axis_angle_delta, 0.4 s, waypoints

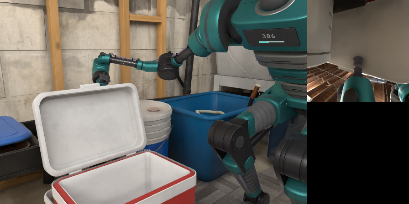R 433 -490 487, 40 80 -45, -91 29 -31, 40. Camera 856 332 675, -62 -76 -23, -78 63 0

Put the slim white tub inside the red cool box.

position: 0.1 -1.4 0.3; rotation: -0.93 0.30 -0.23 4.2
